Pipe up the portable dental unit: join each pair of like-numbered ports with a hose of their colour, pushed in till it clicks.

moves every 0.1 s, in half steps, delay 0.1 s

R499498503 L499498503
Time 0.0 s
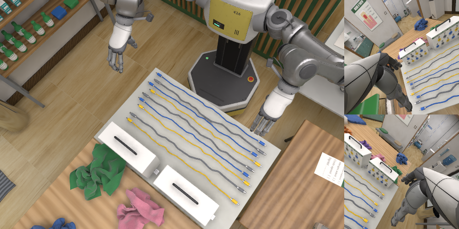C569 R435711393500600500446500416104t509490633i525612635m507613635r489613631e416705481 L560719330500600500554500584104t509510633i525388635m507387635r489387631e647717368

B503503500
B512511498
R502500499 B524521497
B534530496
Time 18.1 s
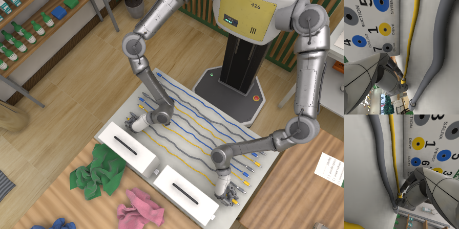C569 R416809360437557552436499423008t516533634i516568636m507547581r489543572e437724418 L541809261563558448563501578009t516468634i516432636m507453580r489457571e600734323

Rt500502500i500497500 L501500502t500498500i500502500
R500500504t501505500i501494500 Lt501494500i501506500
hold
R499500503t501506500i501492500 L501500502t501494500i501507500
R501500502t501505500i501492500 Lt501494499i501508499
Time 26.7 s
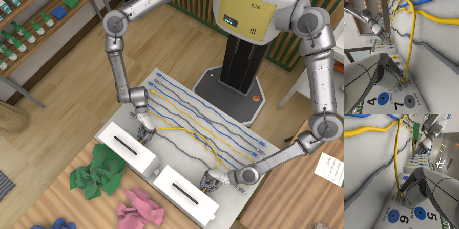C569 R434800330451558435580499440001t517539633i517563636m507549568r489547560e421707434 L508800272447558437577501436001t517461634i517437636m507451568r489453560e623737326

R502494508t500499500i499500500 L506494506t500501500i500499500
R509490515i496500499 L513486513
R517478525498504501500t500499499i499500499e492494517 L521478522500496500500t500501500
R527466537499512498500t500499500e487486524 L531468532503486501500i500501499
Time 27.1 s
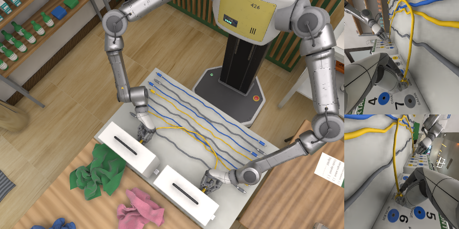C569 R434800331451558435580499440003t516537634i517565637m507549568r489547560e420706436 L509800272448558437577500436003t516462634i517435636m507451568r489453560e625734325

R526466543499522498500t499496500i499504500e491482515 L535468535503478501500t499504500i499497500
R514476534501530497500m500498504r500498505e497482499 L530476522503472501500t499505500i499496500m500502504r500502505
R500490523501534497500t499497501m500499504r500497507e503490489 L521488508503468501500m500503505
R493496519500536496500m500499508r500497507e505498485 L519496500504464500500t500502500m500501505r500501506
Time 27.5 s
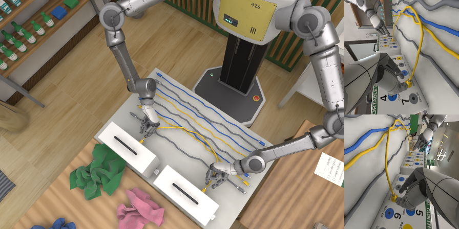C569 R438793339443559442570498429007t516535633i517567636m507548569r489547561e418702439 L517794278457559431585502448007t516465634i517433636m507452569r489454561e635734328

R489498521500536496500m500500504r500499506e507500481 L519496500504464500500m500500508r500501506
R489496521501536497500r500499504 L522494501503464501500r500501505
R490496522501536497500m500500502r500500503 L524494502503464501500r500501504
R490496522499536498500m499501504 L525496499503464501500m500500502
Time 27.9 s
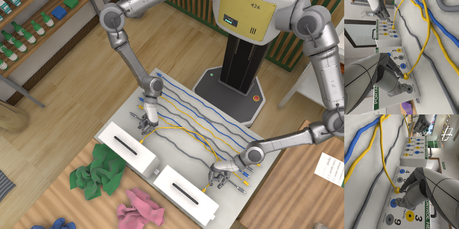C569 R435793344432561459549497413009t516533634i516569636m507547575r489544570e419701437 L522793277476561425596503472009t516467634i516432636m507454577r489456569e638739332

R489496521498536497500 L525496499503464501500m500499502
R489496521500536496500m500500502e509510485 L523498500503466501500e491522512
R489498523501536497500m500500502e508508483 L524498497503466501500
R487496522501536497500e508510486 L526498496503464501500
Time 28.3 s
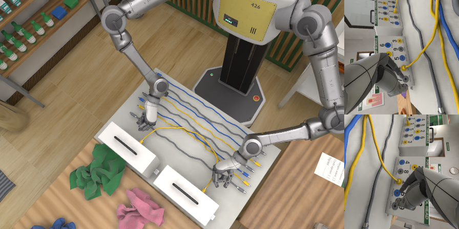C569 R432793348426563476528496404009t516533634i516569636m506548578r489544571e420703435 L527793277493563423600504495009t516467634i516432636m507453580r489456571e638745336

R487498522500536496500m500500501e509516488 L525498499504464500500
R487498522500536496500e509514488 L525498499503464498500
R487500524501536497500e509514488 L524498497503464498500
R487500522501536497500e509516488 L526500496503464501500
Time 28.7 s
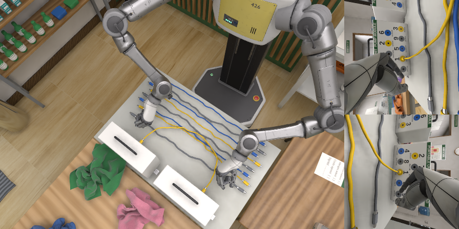C569 R429793355425566499499496400009t516533634i516569636m507548580r489544571e421705433 L534793276516566427597504524009t516467634i516432636m507453580r489456571e635749339

R487502522501536497500e509516488 L524502497503464501500
R487502522501536497500e511518487 L526504496504464500500
R486506523501536497500e510518489 L525506494503466498500
R485510521501534497500e509520492 L525510494503466498500
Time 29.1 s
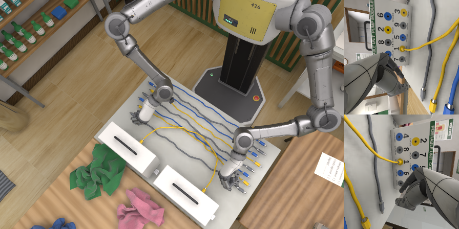C569 R426794360429568519472498404009t516533634i516569636m507547580r489544571e423708431 L541794275534569436587503549009t516467634i516432636m507453580r489456571e630754341

R485512521501534497500e511524491 L525512494503464501500
R483516522501536497500e511524491 L523516495503464501500
R486518520498534497500e511522491 L523518495503468498500
R491516515499524498500 L518518496503476498500
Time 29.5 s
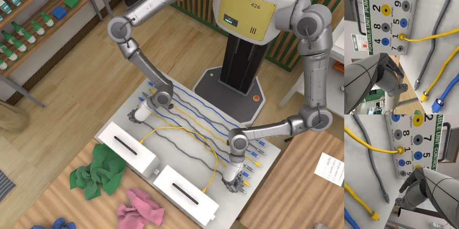C569 R423797365438570537449499414009t516533634i516569636m507547580r489544571e424712430 L547797274549570448572501570009t516467634i516432636m507453580r489456571e624758343

R493512511500516500500 L512512500502484499500
L505504501500492500500
R500498504500502500500
R501496502
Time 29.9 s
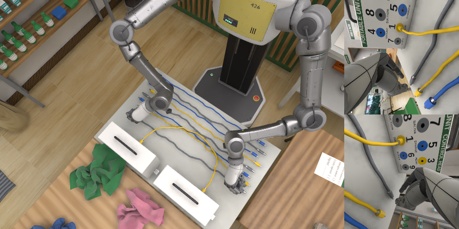C569 R421800368444570544438500422009t516533634i516569636m507547580r489544571e426715430 L550800274555571456562500578009t516467634i516432636m507453580r489456571e620760344

hold
hold
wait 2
R500498500
hold
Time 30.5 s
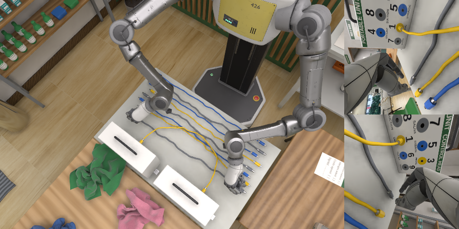C569 R421800368444570544438500422009t516533634i516569636m507547580r489544571e426715430 L549800274555571456562500578009t516467634i516432636m507453580r489456571e620760344

hold
hold
R501504502503498505500 L501502502494498494500
R501510502509496511500 L501510502491498489500
R503520501512494516500 L499520503486496485500
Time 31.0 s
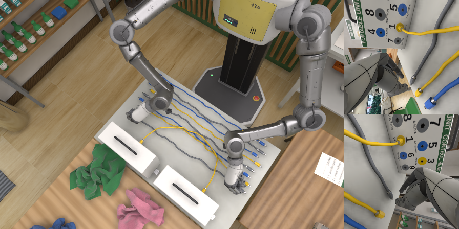C569 R421800368444570544438500422009t516533634i516569636m507547580r489544571e426716429 L550800274556570456562500578009t516467634i516432636m507453580r489456571e620760344

R501528502513494518500 L501528502485496483500
R503534501510496513500 L499532503489498486500
R501530502506498506500 L501530502
R501522502 L502522503
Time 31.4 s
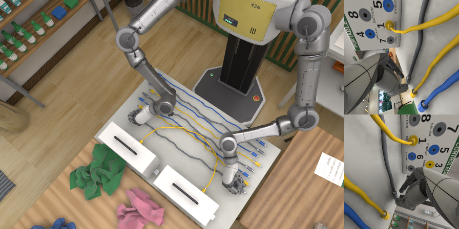C569 R421805368435559548441500419009t516533634i516569636m507547580r489544571e431721424 L550805273564559452560500580009t516467634i516432636m507453580r489456571e615762346

R502514503 L502512503
L501504502
L501502502500500500500
R499504503500500500500i500499499
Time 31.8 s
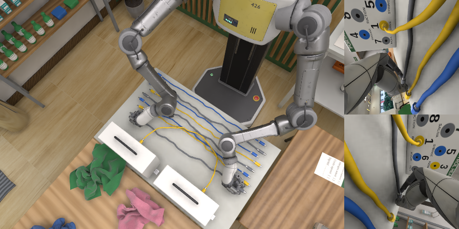C569 R421809368434557548441500419009t516533634i516569636m507547580r489544571e433724424 L550809274565558451560500580009t516467634i516431636m507453580r489456571e614763346

Rt500499500
Rt500502500i500496500 Li500503500
R501502502t501505500i501495500 Lt501496501i501506500
L501500502
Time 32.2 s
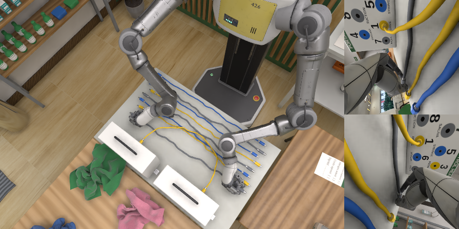C569 R421809368434557548441500419009t516533634i516569636m507548580r489544571e433724423 L550809274565558451560501580009t516468634i516432636m507453580r489456571e613763346

Rt501506500i501492500 Lt501496500i501508499
R500502504t501507499 Lt501493499i501508499
Rt501507499i501492499 Lt501493499
R499500503t500504499e501494495 L501500502t501491497i502509497m500500499
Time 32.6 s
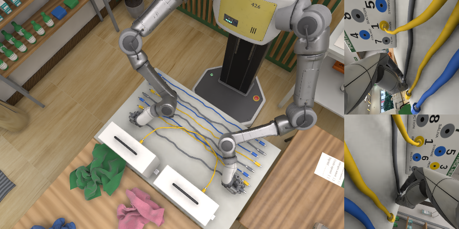C569 R421809368434557548441500419004t516536635i517565637m507548580r489544571e433724423 L550809274565558451560501580004t516465635i517436636m507453580r489456571e613763346

R499490503t502517495i504480493m500499499r500500499 L501488502t502478492i504522491m500500497r500500498
R501474502500496500500t503530487i506468485m500500496r500500497 L499474503500504500500t504465484i507534482m500500496r500500497
R501456502500486500500t504532486i506468484 L491456508499514498500t504465484r500500497e517482482
R503446501501476502500t502523491i503477490m500500497r500500497 L481446514498526497500t503474490i505526488m500500497r500500497
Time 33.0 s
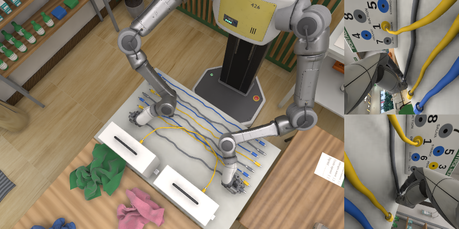C569 R421807367433557548442500419001t516537635i518562637m507547578r489544570e432721423 L549807273565558450561500579001t516463634i517438636m507453578r489456569e614763346

R502454496501468502500t502519493i503480492m500500497r500500497 L474454516498532497500t501482494i503518493m500500497r500500497
R502472496502464503500t502519493m500500497r500500497 L471470518499536498500t502481493i504519492m500500497r500500497
R501484497501464502500t503521492i503478491m500500497r500500497e484470512 L468484520499538498500t502477491i504523490m500500497r500500497
R501492497501464502500t503521492m500500497r500501497 L466488521499538498500t503473489i505526488m500500497r500499497
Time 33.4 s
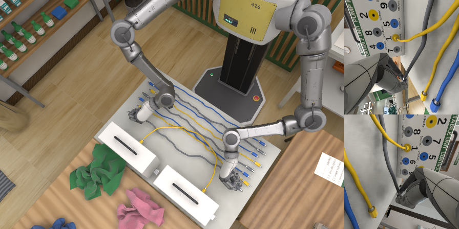C569 R421798366423556532461500408001t516537635i518562636m507547574r489544566e426713427 L544798276553556436577500564002t516463634i517438636m507452574r489456566e621758343

R501492497500464500500t503519493i502480492m500500497r500501497 L464490522500536500500t504470487i503530485m500500497r500499497
R502494499502464499500t503521493i500478491m500500497r500501497 L464490522500536500500t504466485i502533482m500500497r500499497
R502496499502464499500t503521493m500500497 L462492523500538500500t505463482i507535480m500500497r500499498
R501496497499464498500t504525491i503475489m500501498r500501498 L461492524501538502500t505463482m500499497e515476482
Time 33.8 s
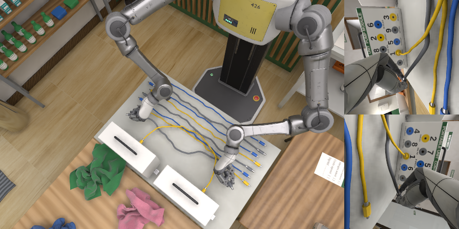C569 R420796364417555511487501401001t516537634i519562637m507547570r489545562e422707432 L535796279535554424591499541001t516463634i517439636m507452571r489455562e626755341

R501496497499464498500t505529488i506472487m500501498e481494542 L461494524501538502500t505463482r500498499
R501498497501464497500t505533486i506469485r500502499 L460494522503538501500t505463482
R499500498501464497500t505536483i507465482 L460494522503538501500t505463482
R499498498499464498500t506539481i508462479e486494542 L459494525503538501500t505463482
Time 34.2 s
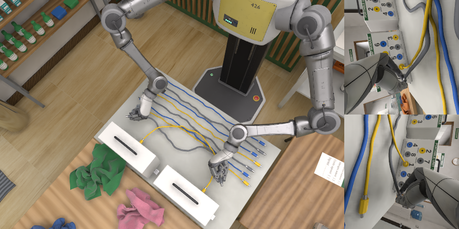C569 R421796362417555489514501401001t516538635i517562636m507549568r489546560e418704440 L526795284512555417599499514002t516463634i518439635m507451568r489453560e630750337

R499498498499464498500t506538481e485500552 L460494522503536501500t505463482
R496500498499464498500t506538481 L460496522503536501500t505463482
R497500495498464497500t506538481 L459498521501538502500t505463482
R498502492500464496500t506538481 L458498519501538502500t505463482i507534481
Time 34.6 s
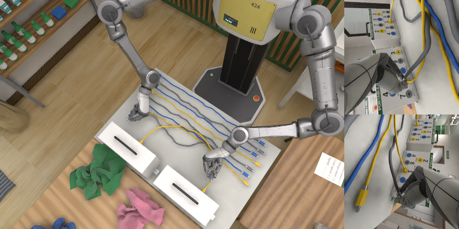C569 R421796360423556468539501408001t516538634i517562636m507549568r489547560e415703449 L515794288490556418599499486002t516463634i518439635m507451568r489453560e630745334

R496502490501464497500t506538481 L457502517503538501500t505463482
R495504489499464498500t506538481e496498516 L456504515503538501500t505463482
R494506487499462498500t506538481e498500508 L456510513503538501500t505463482
R492510484501464497500t506537481 L456514508503536501500t505463482
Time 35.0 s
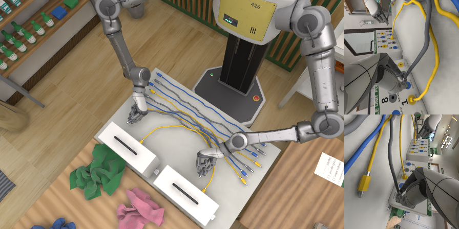C569 R420797357435557449562500422001t517538634i517562636m507549568r489547560e414702454 L505795292467557424591499459002t516463634i517439635m507451568r489453560e627741330

R485514479501468497500t506537481 L456524501503534501500t505463482
R483518475502474499500t506537482 L459528494503528501500t505463482
R489510478502484499500t506537482 L474520492501516502500t505463482
R496500486t506537482 L488504491500506500500t505463482
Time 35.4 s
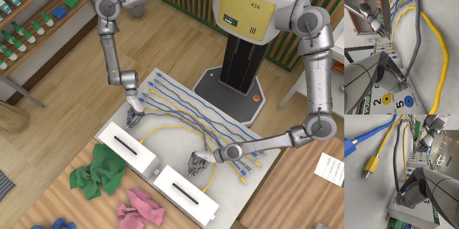C569 R418800353448557436577500437001t517539634i517562636m507549568r489547560e414701450 L496799293451557434580500440002t516463634i517439635m507451568r489453560e618741328

Rt505534484i507464481 Lt505466484i507532483
Rt505531486i507468484 Lt504471488i505527487
Rt504523491i505475489m500501499r500500499 Lt503479492i504520492m500500499r499500499
R501498502t503518494i503480493 Lt503482494i503516494
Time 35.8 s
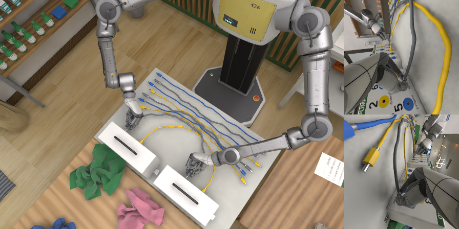C569 R417801351451557434580500440001t517538634i517562636m507549568r489547560e415700447 L492801292448557437577500436002t516463634i517439635m507451568r489453560e616740327

Lt503482494
Lt503483494i500518492
hold
hold
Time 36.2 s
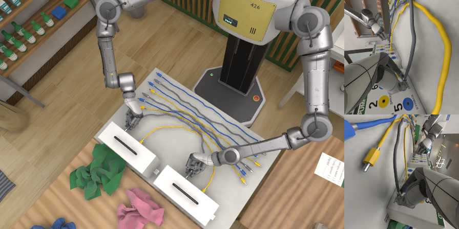C569 R417801351451558434580500440002t516538634i517563637m507549567r489547559e415700447 L492801291448558437577500436002t516463634i518438636m507451567r488453559e616741327

R500498496 L498498497
R498498489 L495498491
R499496487 L493496493
R500496488 L492496495
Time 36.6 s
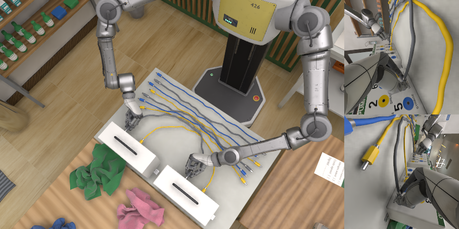C569 R417801350451558434580500440002t516538634i517563637m507549567r489547559e415700446 L492801290448558437577500436002t516463634i517438635m507451567r488453559e615740327

R499496491 L492498495
R497496495 L493498497
R494496494t503520493i504477491m500499501r500500501 L495496496
R493496493t504524491i505474488 L496496493t503479492i504521491m500500501r501500501
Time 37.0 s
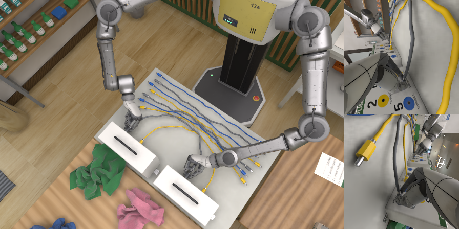C569 R416801348451558434580500440002t516538634i517563637m507549567r489547559e416700444 L490801289448558437577500436002t516463634i517438635m507451567r488453559e613740327

Rt504527489i506470486 Lt504475490i505525489
Rt505531487i507467484 Lt504472489i505528487
Rt505534484i507464481 Lt505469486i506531484
Rt506537482i508461479 Lt505466484i507534482
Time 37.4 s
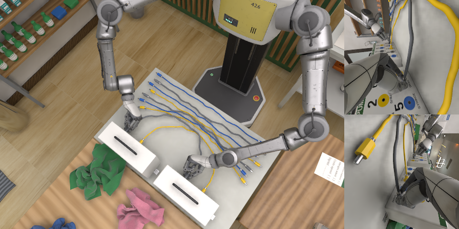C569 R416801347451558434580500440001t517538634i517562636m507549568r489547560e416700444 L490801289448558437577500436002t516462634i517438635m507451568r489453560e612740326

Rt506537482 L499498494t505464483i507536481
R490496492t506536482i508461478 L496496490t505465483
R486496488t506536482 L491494485t505465483i507536480
R482496483t505536482 L489496481t505465483i507536480
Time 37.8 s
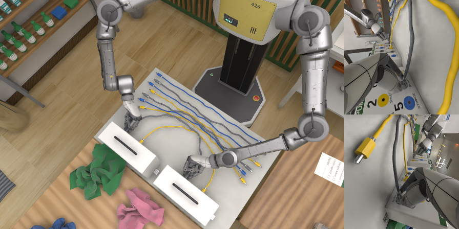C569 R416801347451558434580500440000t517539634i517563636m507549568r489547560e416700443 L490801289448558437577500436001t517462634i517438635m507451568r489453560e612740326

R481496484t505535483 L487496480t505465483
R480494482t504536482 L489496478t505466484
R479496480t504535483 L488498477t504465483
R480496479t504535483 L486498478t504465483
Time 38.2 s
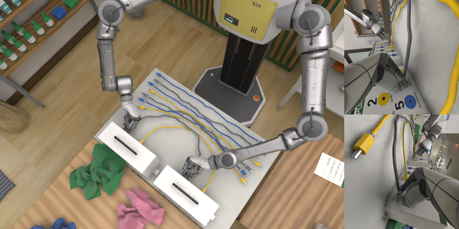C569 R415800347452558434581500441000t517540634i517564637m507549568r489547560e417699441 L489800288448558437577500436000t517461634i518438636m507451568r489453560e610739326

R482498478t504535483 L488498484t504465483
Rt504535483 L488498484t504465483
R487500482t505535482 L488500484t504465483
R484500482t505535482 L489498481t504465483
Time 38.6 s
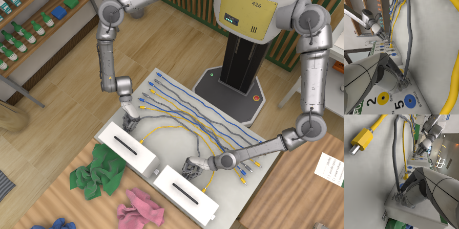C569 R414800346452558434581500441000t517540634i517563636m507549568r489547560e417699440 L488800287448558438577500436001t517461634i518438636m507451568r489453560e609739326

R485498483t505536482 L490498483t504465483
R491498494t505536482 L498498492t504465483
R501498502t505535482 L503498501t504465483
R502498503t505535482 L504498502t504465483
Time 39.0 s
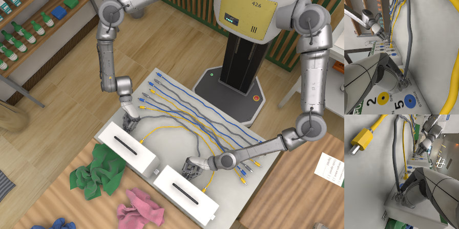C569 R414800346452558434581500441000t517540634i517563636m507549568r489547560e417699440 L488800287448558438577500436001t517461634i518438636m507451568r489453560e609739326

Rt505536482 Lt504465483
Rt504536482 Lt504464482
Rt504536482 Lt504464482
Rt503528488i506469486 Lt503472489i505528487
Rt501510497i502489497 L503496501t501490497i502510497
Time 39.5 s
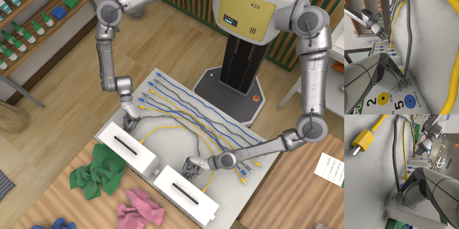C569 R414800346452558434580500441000t517539634i517563636m507549568r489547560e416699442 L489800287448558437577500436001t517462634i517438636m507451568r489453560e611739326

R502496503t500499500i500501500 L505494501t500501500i500499500
R506490510 L511490510
R514484519500502500500t500499500 L519482519501498502500t500501500
R526472535500510500500i500500499 L532470530501490502500t500501500i500501499
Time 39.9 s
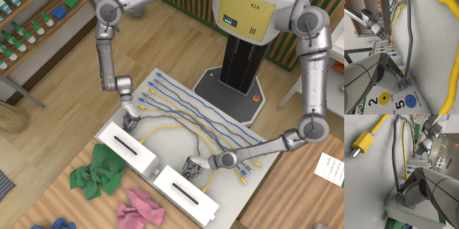C569 R414799347451558434580500440003t517538634i517566637m507549568r489547560e416699443 L490799288448558437577500436003t516463634i517435636m507451568r489453560e612739326

R534466545499518498500t500497500i500502500 L545464536503482501500t500503500i500498500
R528470539498526497500t499494500i499506500m500499503r500498503 L545470531503474501500t499504500i499495500m500501503r500501503
R522482529500530496500t499496500i499504499m500500505r500497507 L541480517503468501500i499496500m500502505r500503506
R515492521500534496500m500499508r500497507 L539492507504466500500m499501508r500503507
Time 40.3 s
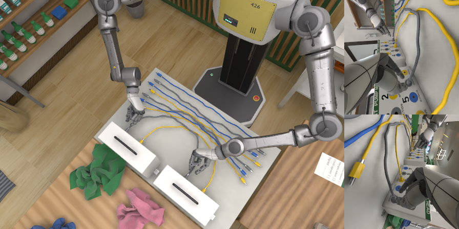C569 R420794355443559443570498429008t516534634i517568636m507548569r489546562e413701458 L499793294458559431586502449007t516466634i517433636m507452569r489454562e622737326

R513496520500536496500i500500499m500499507r500498507 L542494503504464500500m499500505r500502507e520512514
R512498523501536497500m499501504 L547496504503464501500m500500503r500501505e521514515
R512498528499536498500i500499500m500500502r500500503 L551496506503464501500m500500502
R513498529499538498500m500500502 L553496505503464501500m500500502r500500502
